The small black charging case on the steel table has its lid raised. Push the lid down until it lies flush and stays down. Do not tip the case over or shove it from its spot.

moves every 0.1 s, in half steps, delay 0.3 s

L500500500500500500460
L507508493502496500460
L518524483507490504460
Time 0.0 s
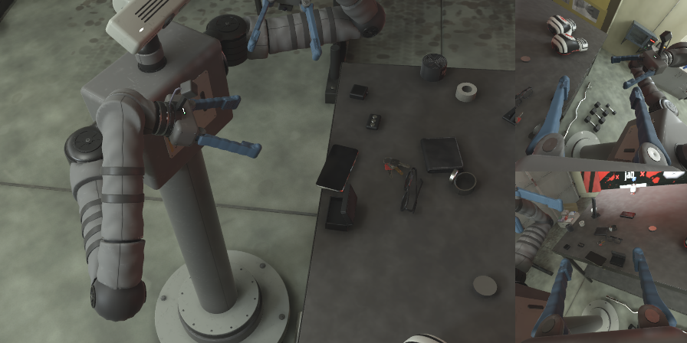C550 R473713461582549529529507405124e409740384 L494698497488541410403474502124e548738576

L533546466515482507500
L549568451522474513500
L559584441526468513460
L564592437527464516460
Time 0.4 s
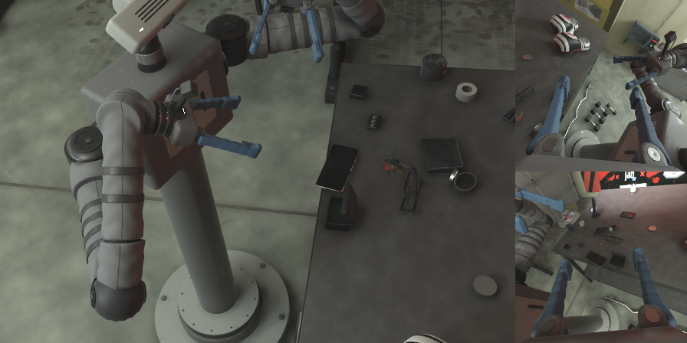C550 R473713461582549529529507405124e409740384 L495700495490543410404473498120e548738576

L566596438529464516460
L568598438529462516460e503502476
L566600438530462514460
L563602439530462514461
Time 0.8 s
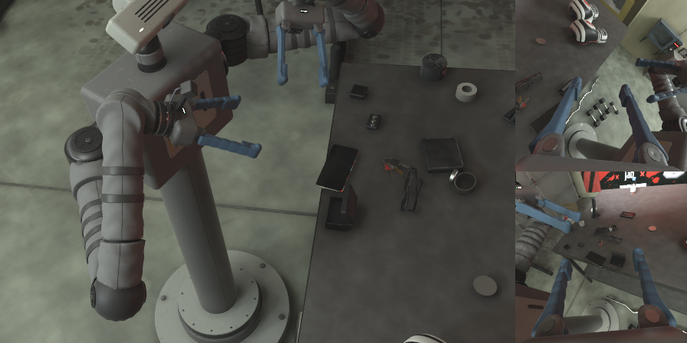C550 R473713461582549529529507405124e409740384 L504713486500555416408467479068e548739577

L561604441530462514500
L561606443530462514500
L560608445530462514500
L556610446529462516500
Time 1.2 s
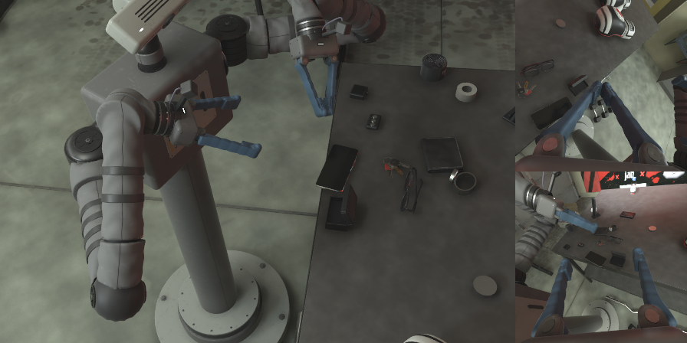C550 R473713461582549529529507405124e409740384 L515729476510568428418465455000e549739572

L553612450529462516500
L550616453530462514500
L545610458528464514500
L537602467526468511500
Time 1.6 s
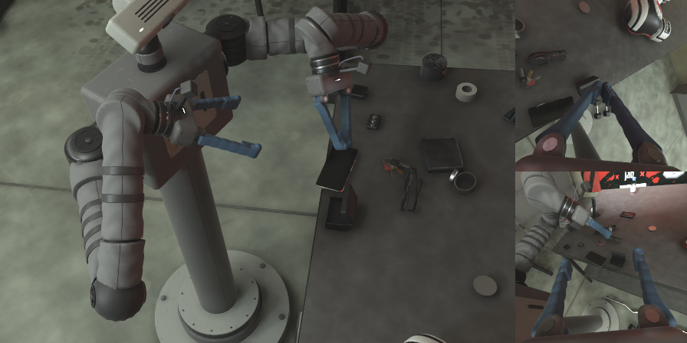C550 R473713461582549529529507405124e409740384 L524746467517580443432467434000e549739565

L528586475520472510500e495502462
L520568482517478508500
L513546488511486504500
hold
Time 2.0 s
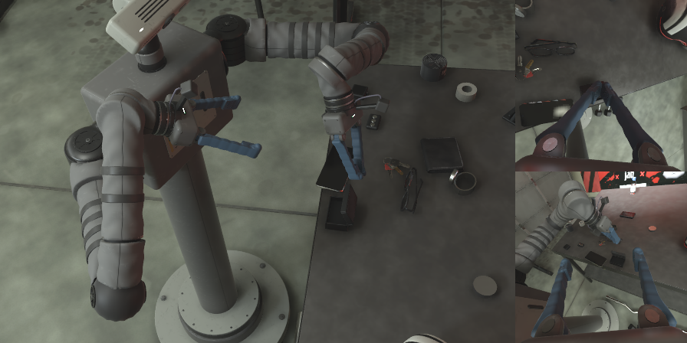C550 R473713461582549529529507405124e409740384 L531763461519589459448474418000e548741557

hold
L500504500
hold
hold
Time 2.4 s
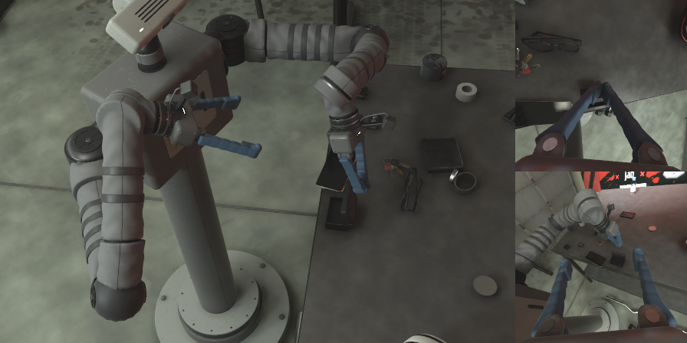C550 R473713461582549529529507405124e409740384 L533771459520592467455478413000e548741553

L500502500
L502516498
L504534499
L500548498
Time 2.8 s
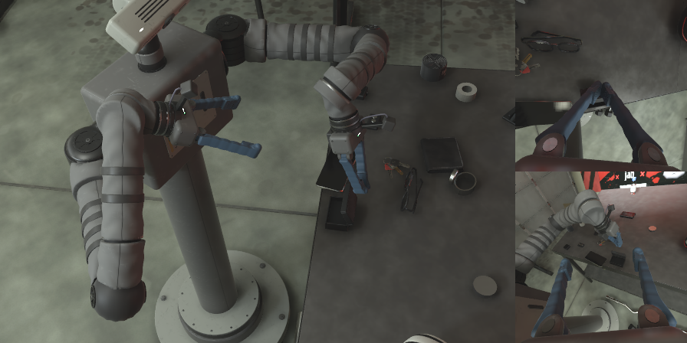C550 R473713461582549529529507405124e409740384 L533771459520592467456478413000e548742553

L494554501e500526508
L479542504e500510508
L468530508e501502504
L457516510
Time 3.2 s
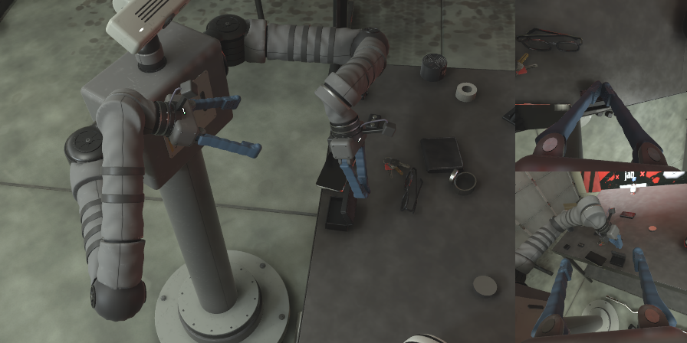C550 R473713461582549529529507405124e409740384 L533776459520592467456478413000e548744553

L455512511
L453512511
L455518511
L457524512
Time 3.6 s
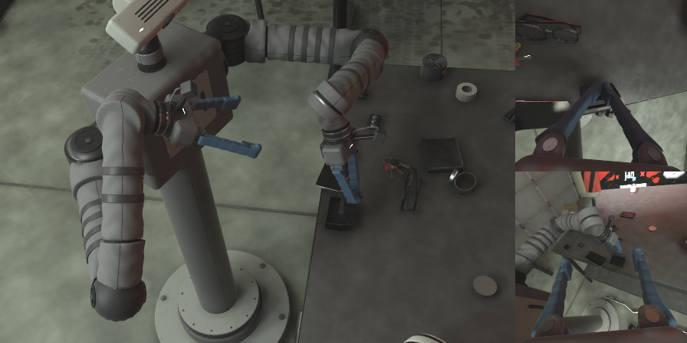C550 R473713461582549529529507405124e409740384 L528781460520592467455478413000e548746554

L461528510
L470528508
L483526505e500508500
L491518502e500502502
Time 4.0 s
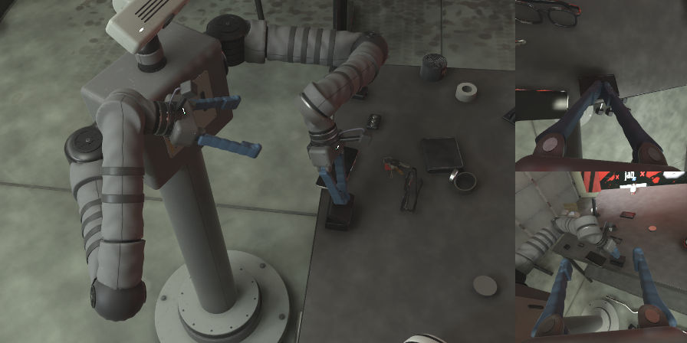C550 R473713461582549529529507405124e409740384 L522783461520592467456478413000e548747553

hold
hold
L500502500
hold
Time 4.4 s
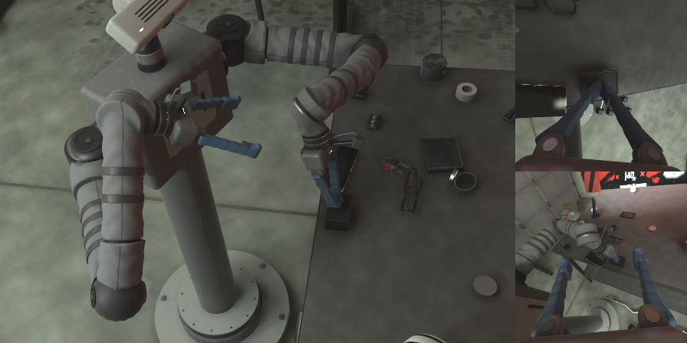C550 R473713461582549529529507405124e409740384 L518787462520592467455478413000e547748553

hold
L498480502
L497454505502500502540
L491416516502500502540
L481392531502498502540
L469382553502498500540
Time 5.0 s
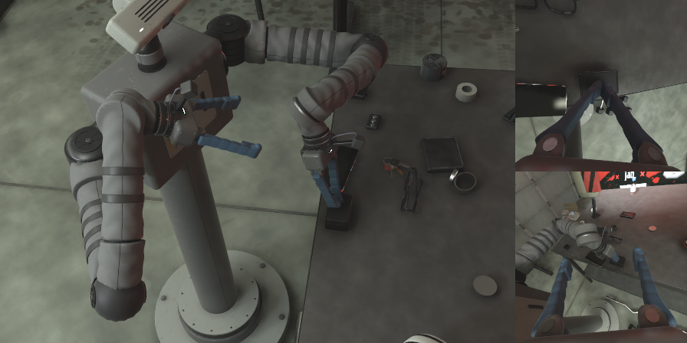C550 R473713461582549529529507405124e409740384 L518786462520592467456478413000e547748553

L460388567502500500540
L459408569504500501540
L465434562504500501540
L477462542504500501540
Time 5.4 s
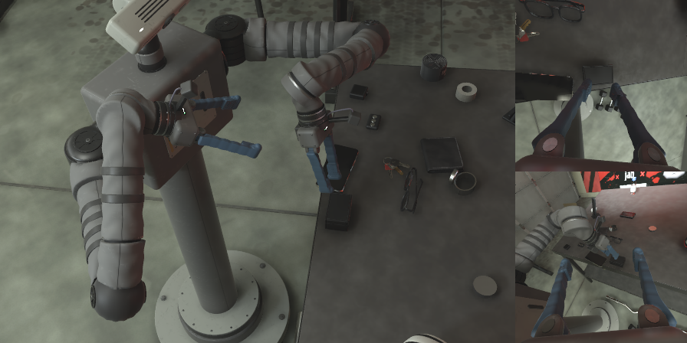C550 R473713461582549529529507405124e409740384 L515770468519593467456478413048e548738553

L487482522502500500532
hold
hold
hold
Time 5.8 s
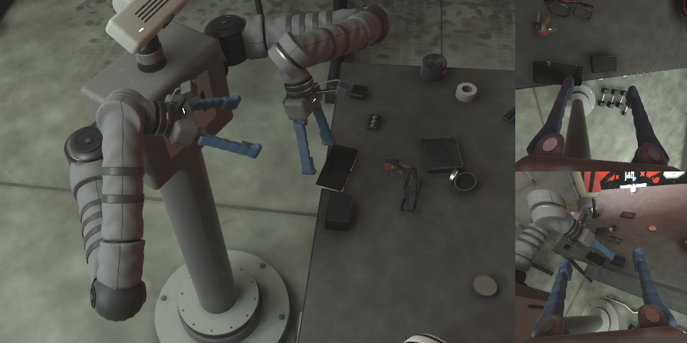C550 R473713461582549529530507405124e409740384 L509760477519593469456479412116e548729557

hold
L500500500
hold
hold
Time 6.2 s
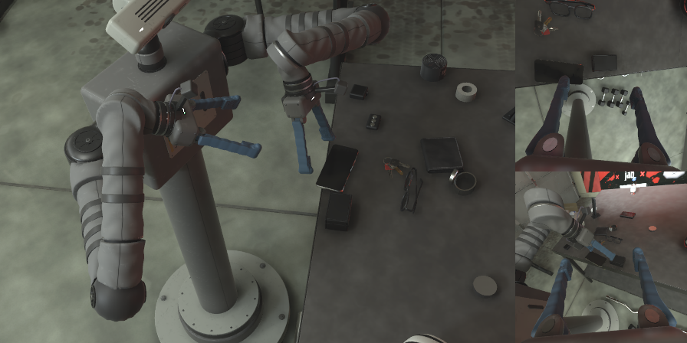C550 R473713461582549529529507405124e409740384 L509759477519593469456480412124e548728557

hold
hold
hold
hold
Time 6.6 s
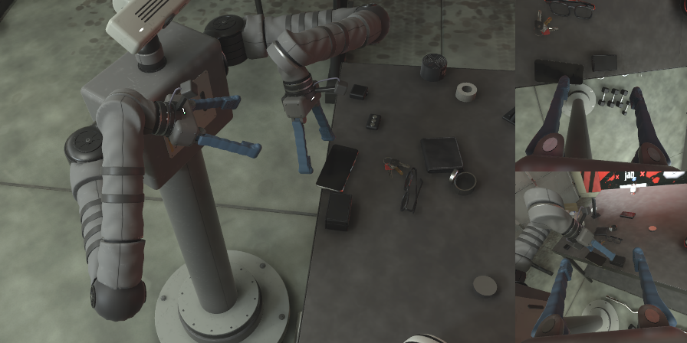C550 R473713461582549529529507405124e409740384 L509759477519593469456480412124e548728557

done
